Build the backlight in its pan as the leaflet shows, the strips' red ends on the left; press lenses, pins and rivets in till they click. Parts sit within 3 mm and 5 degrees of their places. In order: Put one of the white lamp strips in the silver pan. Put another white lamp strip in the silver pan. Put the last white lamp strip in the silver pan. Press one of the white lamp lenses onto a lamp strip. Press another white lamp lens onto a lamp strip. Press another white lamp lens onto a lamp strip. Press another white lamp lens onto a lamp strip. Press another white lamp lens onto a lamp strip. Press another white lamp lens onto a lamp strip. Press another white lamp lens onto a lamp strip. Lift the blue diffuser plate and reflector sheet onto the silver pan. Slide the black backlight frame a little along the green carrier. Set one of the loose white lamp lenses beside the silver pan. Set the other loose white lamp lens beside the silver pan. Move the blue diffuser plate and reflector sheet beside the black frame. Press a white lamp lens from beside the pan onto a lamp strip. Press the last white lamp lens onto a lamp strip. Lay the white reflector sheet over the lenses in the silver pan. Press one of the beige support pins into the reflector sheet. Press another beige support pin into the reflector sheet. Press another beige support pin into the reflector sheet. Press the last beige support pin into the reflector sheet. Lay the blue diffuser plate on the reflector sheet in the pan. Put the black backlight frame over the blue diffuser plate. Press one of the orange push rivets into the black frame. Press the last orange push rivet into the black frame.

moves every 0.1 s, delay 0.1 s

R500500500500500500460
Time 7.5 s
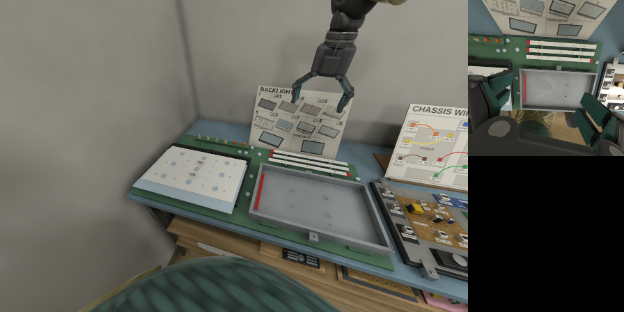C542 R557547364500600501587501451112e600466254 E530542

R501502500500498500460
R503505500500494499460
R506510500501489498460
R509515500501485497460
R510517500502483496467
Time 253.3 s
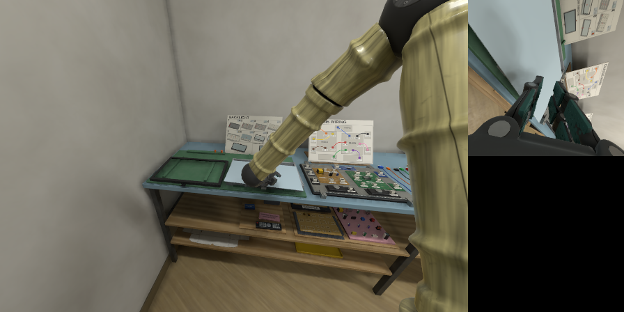C527 R542605408552552568555419520022e563478319 E492527

R504498520491510513500e527508504
R504498520492509513500e526510505
R504498520492509513540
R503500520492510514540
R503501519492510513540
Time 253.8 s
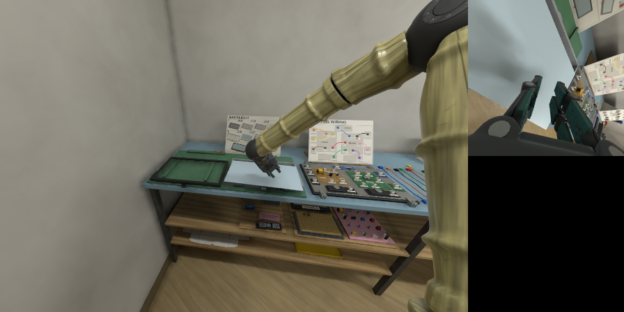C527 R544604419547574548577439519036e577483322 E492527

R503502519492509513522
R503503519493509513500e525522514
R503504519493510513500e523524515
R503505519492510513500
R502505519492510513500
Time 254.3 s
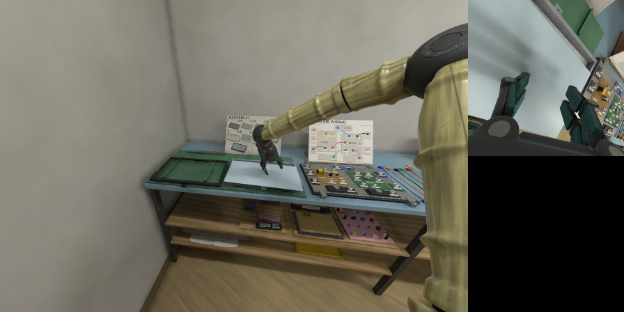C527 R546606430533590527592463510070e590494329 E492527

R502505518493509513500
R502505518493509513500
R503505518492510513500
R502505519492510513500e513529515
R502504518493509512500
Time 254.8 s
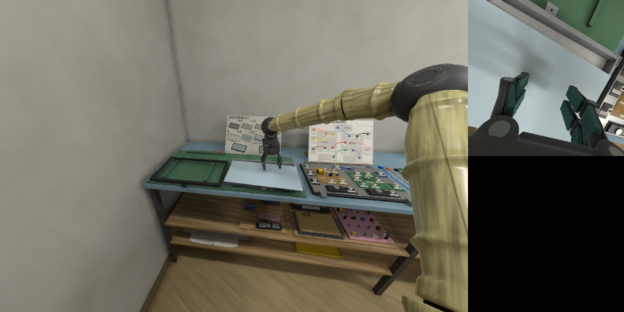C527 R548609440513599508599487496070e597508338 E492527

R502503513495507510500
R501502509496505507500
hold
R499500501
hold
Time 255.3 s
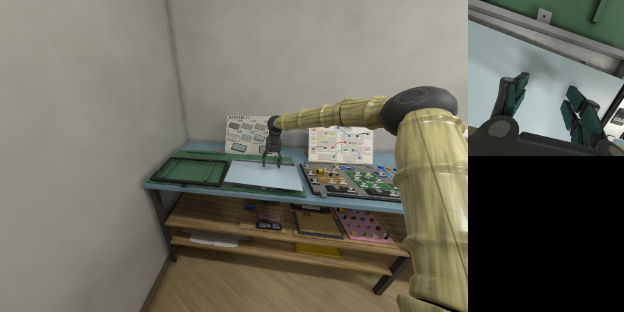C527 R549610445500600499599500487070e600518343 E492527

hold
hold
hold
R493502504
R486504508
R480506511
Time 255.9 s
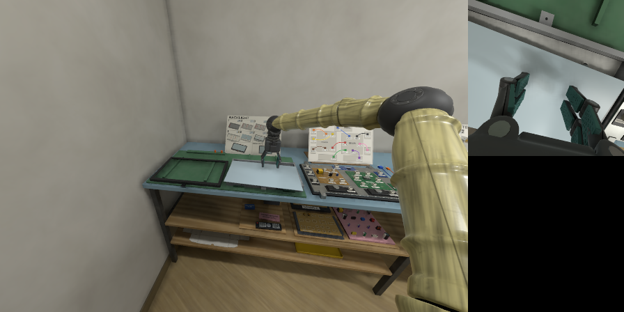C527 R546611447500600500599500487070e599518344 E492527

R477507512501500501500
R477508513
R478508513e482511513
R485509508
R493508503
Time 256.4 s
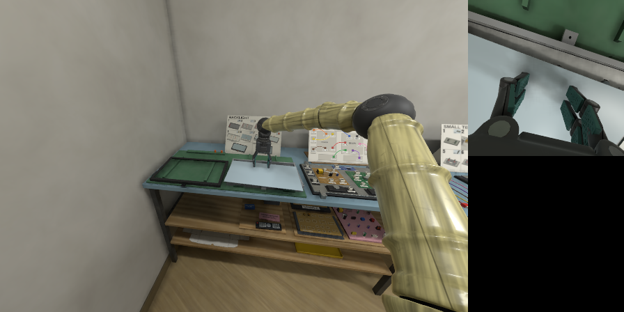C527 R535615453499600500599501487070e589523350 E492527

R499507500
R500506501
R501504503
R502504506
R503504508
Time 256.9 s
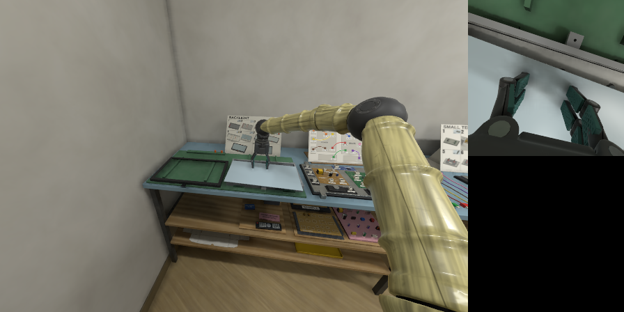C527 R535617455499600500599501487070e587525352 E492527

R502504509
R498504508
R496504508
R496504508
R498504510
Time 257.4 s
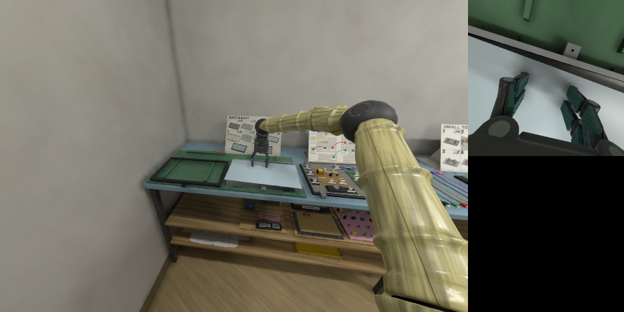C527 R534617459500600500599500487071e584527354 E492527

R499504511
R500503510
R500498505
R502492500e505497497
R516490491e520492490
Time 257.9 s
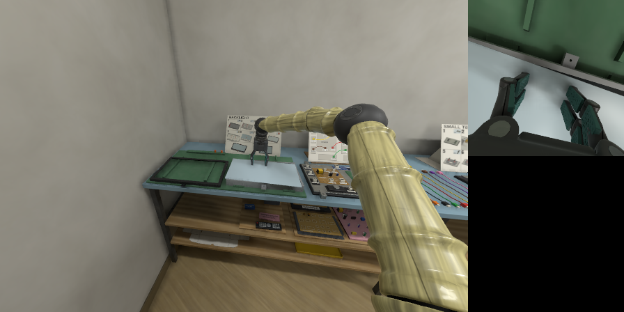C527 R534617462499600500599501487070e581529356 E492527

R532492482e533487483
R542496476e540486479
R545499474e543488476
R546500473e543491475
R546500473e540493475
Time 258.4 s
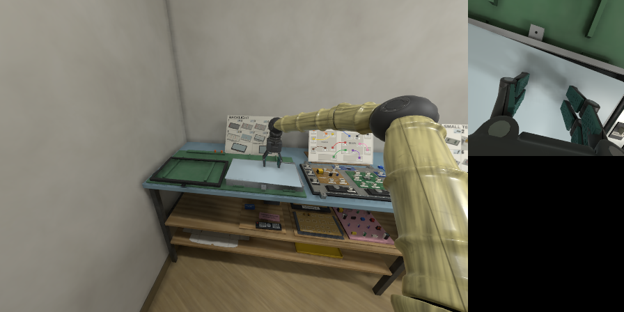C527 R554614451499600501599501487070e598523347 E492527

R538503477e532496479
R528506483e524500485
R514509492e512503494
R504510498e503504501
R501506503e498504504
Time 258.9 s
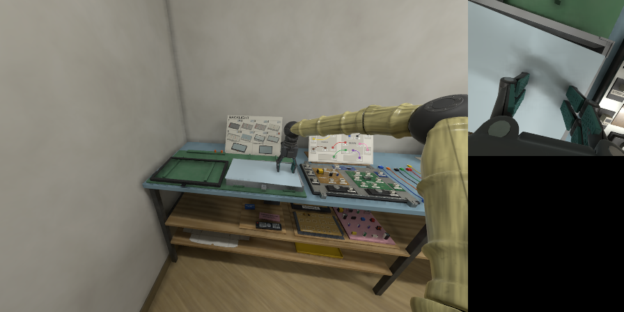C527 R569617443499600501599501487070e614522337 E492527

R501506507500499500500e497506505
R503506510500498500500e497507506
R503506511
R503506511500499500500
R503506511501498500500
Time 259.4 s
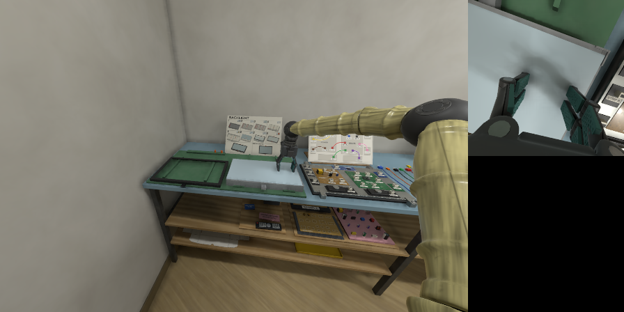C527 R571617447499600500599501489071e613524340 E492527

R504506512
R504505511500499500500
R502505507500499500500
R501505504
hold
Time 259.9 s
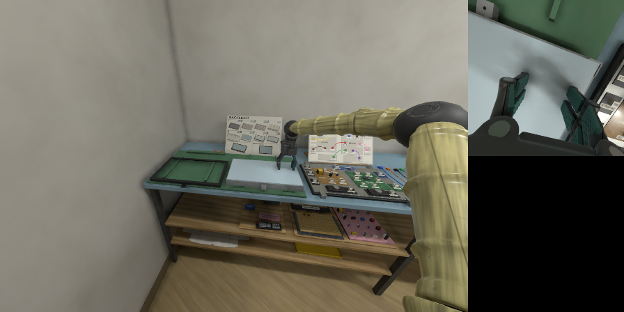C527 R572618451500600500600500492071e611526342 E492527

hold
R503505505
R505504506
R503500504
R499494500500499500479
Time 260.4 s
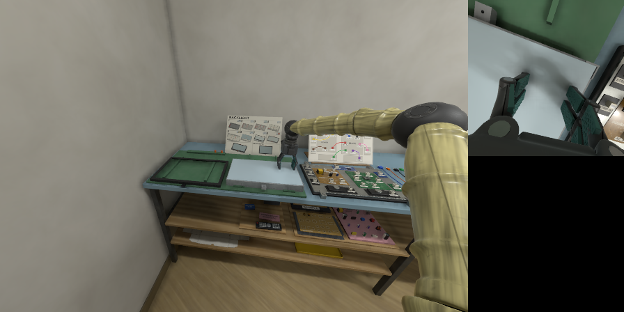C527 R573617452500600500600500492070e610526342 E492527

R490488495500496500500
R481485491500492500500e500493496
R474490489500487500500e499495497
R472497489500483500500e497497500
R470500490500482500500
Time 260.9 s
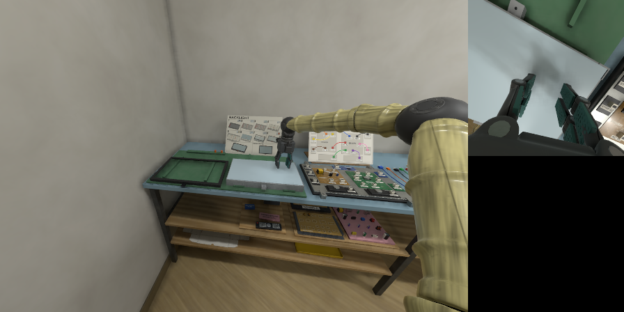C527 R565613448500600500600500507050e610523341 E492527

R470499489500482500500
R470499489500482500500
R470499489500482500500
R471500489500482501500e496501503
R471500489500482501500e496501503
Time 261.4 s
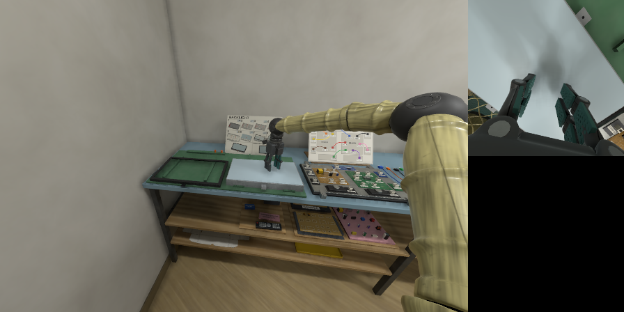C527 R548613442500600501591500541050e606521341 E492527

R471500489500482500500e494501504
R470499489500483500500
R470500489500482500500
R470499489500482500500
R471499490500482500500e491502506
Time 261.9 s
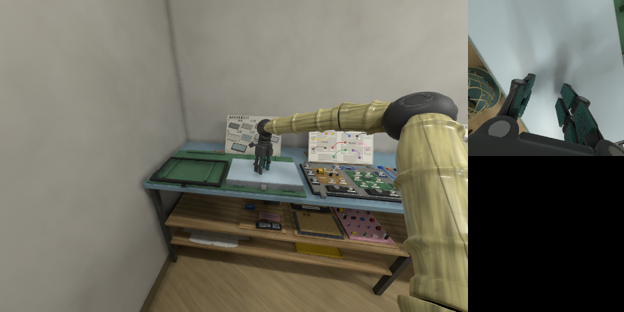C527 R532612436500600501572500570050e602521343 E492527

R471500489499482500500
R470500489499482501500
R470499489500482501500
R471499489500483500500
R471500489500483500500e489503506
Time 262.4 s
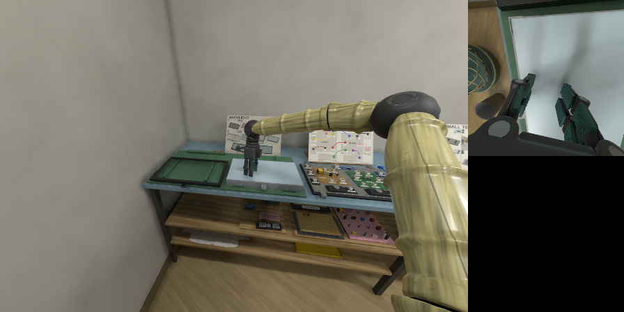C527 R516612430499600500544500590050e597521346 E492527

R470500490500482500500e490504506
R473500490500483500500e489503506
R479499492500487500500
R485500494500491500500
R492500497500495501500
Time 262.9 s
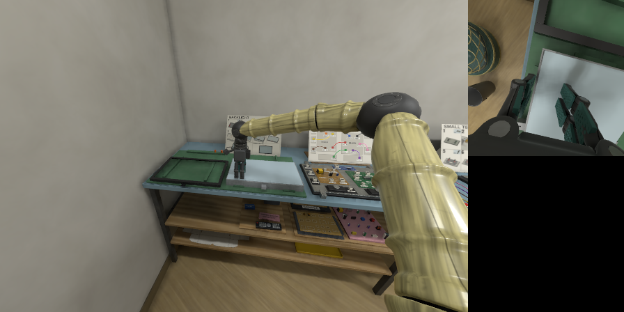C527 R503612425500600500516500599050e590522349 E492527

hold
hold
R491500500500501500484
R480501500
R466502501501500499500
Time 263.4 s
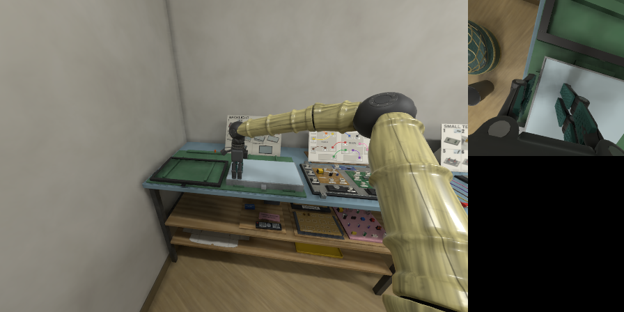C527 R498612425499600500514500599042e588522350 E492527

R455503502e465502511
R450503502501500500500e461504512
R450503502501500500500e459504511
R449502501e458505509
R449502501501500500500e457506508
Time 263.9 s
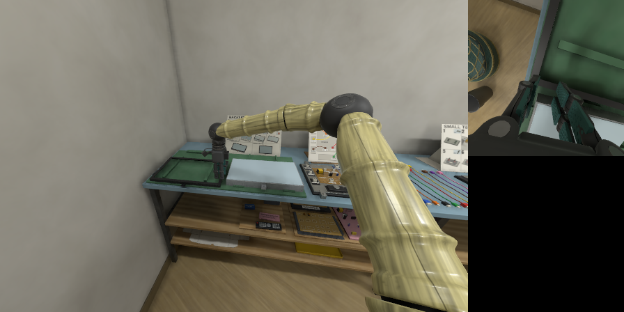C527 R474614426500600501514499599034e569523355 E492527

R449503501502500500500e457506506
R449503501e456507505
R450502501e456509504
R450502502502500500500e455510502
R450504502e455512501
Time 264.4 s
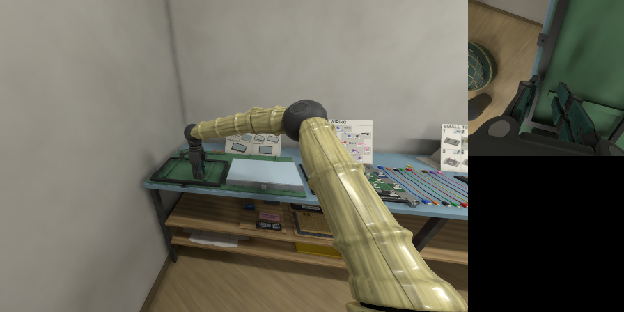C527 R446615426501600503514497599034e544527359 E492527

R453503501e457512500
R463502501e467510498
R476501501e477507498
R488500500e490503499
R497500500501500500500e498501500
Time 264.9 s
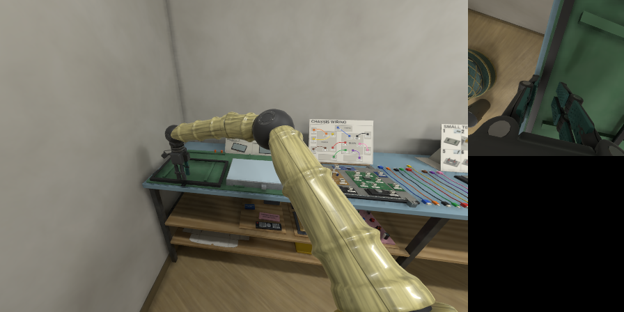C527 R426617427501600504514496599034e523533358 E492527

R500500500
hold
R500500499500500500492
R502507497
R504514494501500501500
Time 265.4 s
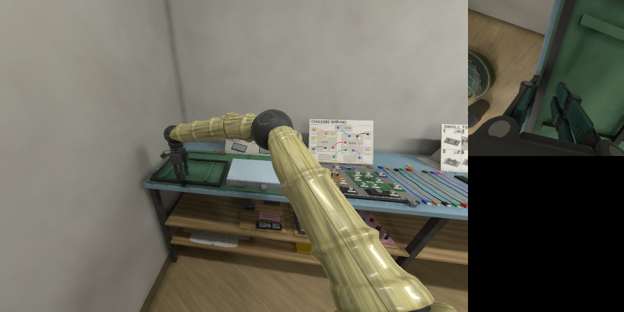C527 R426617427501600504514496599026e522533358 E492527

R504517495
R502513499
R500508500
hold
hold
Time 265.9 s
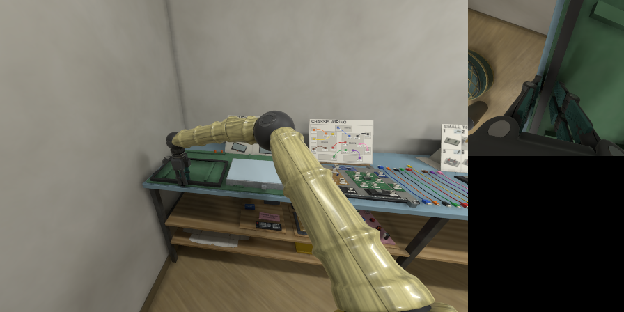C527 R427624425500600505514495599026e524534359 E492527

R500499500500500500481
hold
hold
hold
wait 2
R500493500
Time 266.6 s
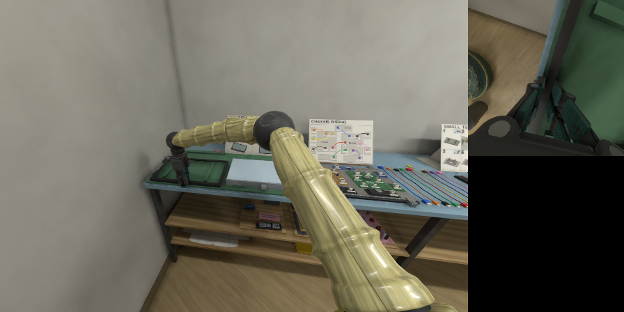C527 R427624425500600505514495599016e524535359 E492527

R500486499
R502474498e505489497
R508468498e511485496
R525477499e525483497
R543491499e540486500
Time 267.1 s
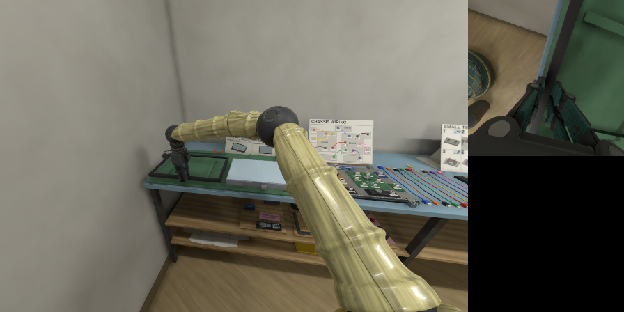C527 R429614425500600505514495599016e527530358 E492527

R552499500499500500500
R552499499
R550500498499500500500
R551499499e545494497
R552499500499500499500e545497496
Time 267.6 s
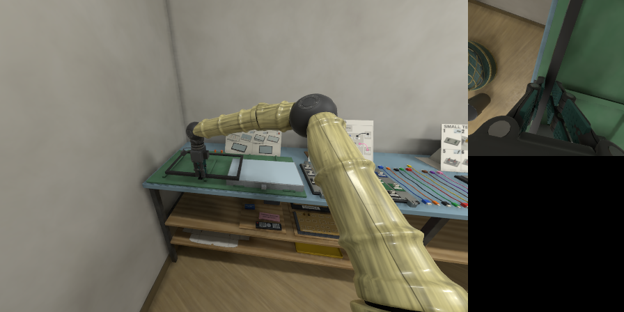C527 R454612424499600504514496599016e551523357 E492527

R551499500e542496494
R550499499499500500500e542496492
R550499499499500500500e542497490
R552500499e541499490
R551500499e540500489
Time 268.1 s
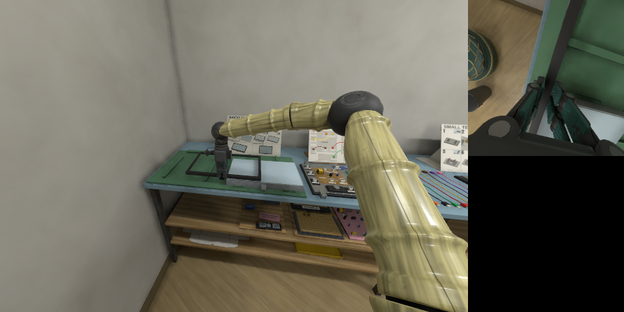C527 R483612424499600503513497599016e575521353 E492527

R550498499499500500500
R550499499
R549500500e537502486
R547499499e535504487
R537499499499501499500
